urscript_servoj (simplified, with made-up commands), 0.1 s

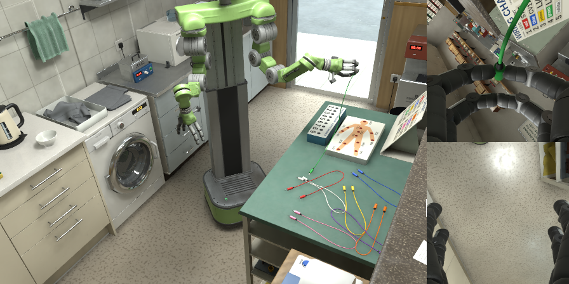R joints 26 -36 95 56 114 157 58, 397 -342 1011, -2 3 -100, 87 48 0, 126, tips 18 -74 147, 18 74 147, -18 74 147, -18 -74 147. L joints 13 -16 76 69 -32 -95 27, 508 519 1243, 24 93 -27, -75 0 -67, 6, tips 18 12 131, 18 -10 131, -18 -6 130, -18 6 130. Torso joints 776. Base. Camera 2033 -578 2111, -80 17 -57, 27 96 -9
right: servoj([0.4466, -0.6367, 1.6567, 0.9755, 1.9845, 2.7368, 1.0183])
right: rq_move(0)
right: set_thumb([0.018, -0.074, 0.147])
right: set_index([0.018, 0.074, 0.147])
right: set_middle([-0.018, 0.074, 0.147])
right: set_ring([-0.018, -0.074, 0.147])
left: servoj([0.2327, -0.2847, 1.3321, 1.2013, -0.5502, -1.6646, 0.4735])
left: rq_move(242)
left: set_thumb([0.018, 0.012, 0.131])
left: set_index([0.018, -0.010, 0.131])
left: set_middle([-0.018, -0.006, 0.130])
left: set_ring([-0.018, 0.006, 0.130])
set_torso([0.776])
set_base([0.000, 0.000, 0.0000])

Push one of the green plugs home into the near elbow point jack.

left: servoj([0.2321, -0.2845, 1.3319, 1.2013, -0.5515, -1.6642, 0.4741])
left: rq_move(255)
left: set_thumb([0.018, 0.008, 0.128])
left: set_index([0.018, -0.002, 0.127])
left: set_middle([-0.018, -0.001, 0.127])
left: set_ring([-0.018, 0.001, 0.127])
set_base([0.000, 0.000, 0.0001])
